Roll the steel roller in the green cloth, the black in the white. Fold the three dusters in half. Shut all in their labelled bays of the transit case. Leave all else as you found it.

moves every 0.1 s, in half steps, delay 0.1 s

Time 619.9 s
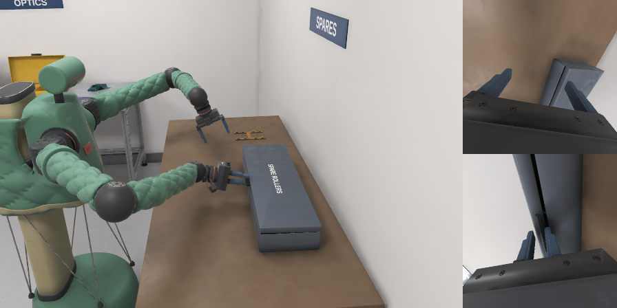C525 R514699615597521506479598499021e411652501 L480685699538593502592462506108e412639814

R496508501500500497500e510508510
R496506501e510506510
R497506502e510508510
R498502501e510506510
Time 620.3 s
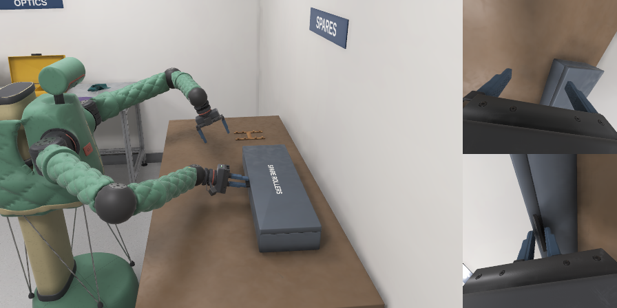C525 R513701615598520506480598499021e411653501 L480685699538593502592462506108e412640814

R498502501499500498500e508506504
Re509506508
hold
hold
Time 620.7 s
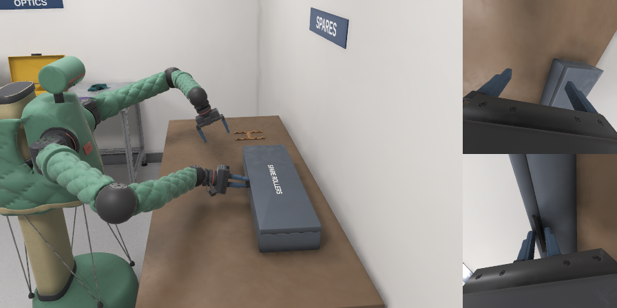C525 R513702615598519506481598498021e412653501 L480685698538593502592462506108e412639814

R490490500500500500503
R476494501501500502512
R457492499501500504500
R446486500499500508527
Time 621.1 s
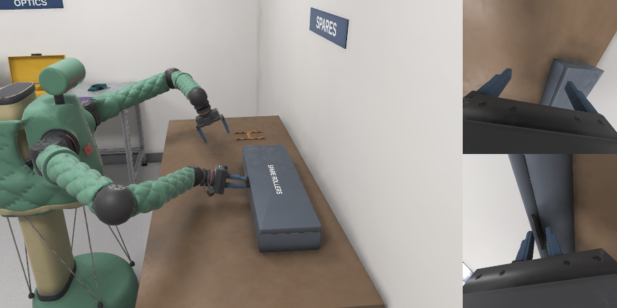C525 R510702615598520506480598499033e411654500 L480685699538593502592462506108e412640814

R443474497499500518500e482472489
R449464495499500526520e479456488
R456452495498500531500
R461452494498500534519
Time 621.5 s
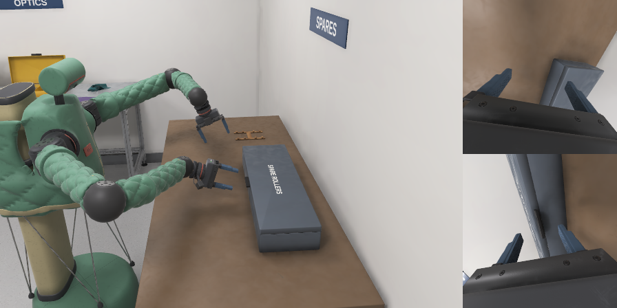C525 R498695614593536506464593498072e404646496 L480685699538593502592462506108e412640814

R462450493497500537500
R461450494497500537514
R464452494498500534500
R468458496499500528505e491458504
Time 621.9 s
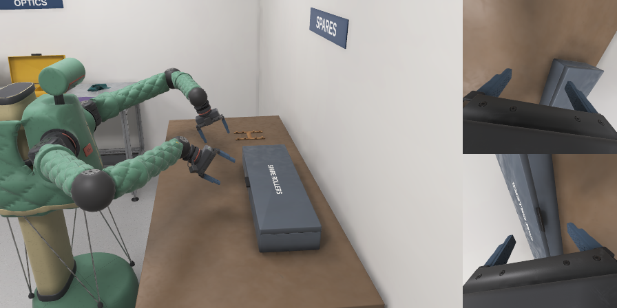C525 R491686612581559505441581496105e399636494 L480685699538593502592462506108e412640814

R477470499499500518500
R486480501499500513500
R493490500
hold
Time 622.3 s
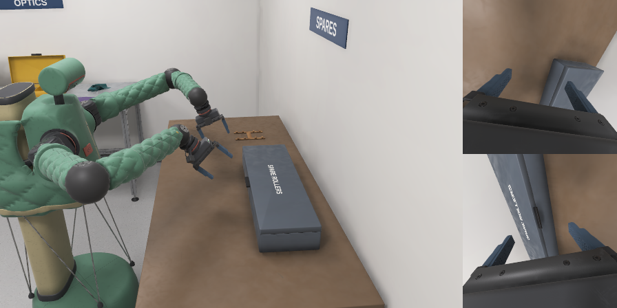C525 R488682612574567505434575496110e397632494 L480685699538593502592462506108e412640814

hold
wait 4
R498498504
hold
hold
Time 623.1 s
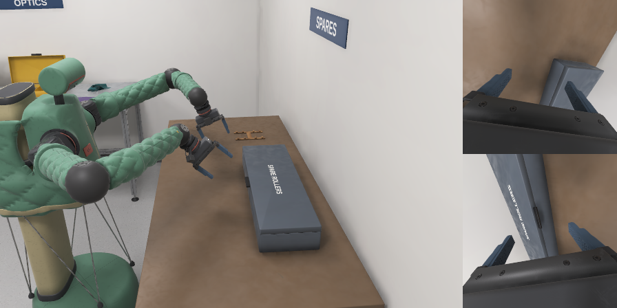C525 R488682612574567505433574496110e397632494 L480685698538593502592462506108e412640814

R498496501
hold
hold
hold
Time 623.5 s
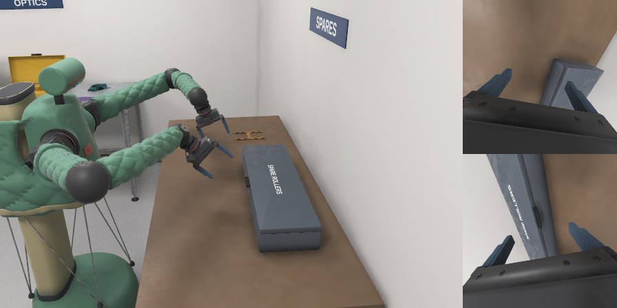C525 R488682612574567505433575496110e397632494 L480685699538593502592462506108e412640814

hold
hold
hold
hold
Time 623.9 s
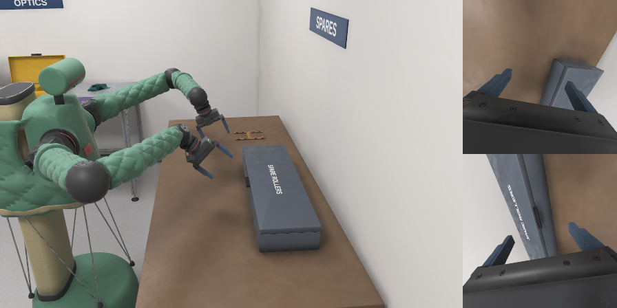C525 R488682612574567505433575496110e397632494 L480685699538593502592462506108e412640814

done
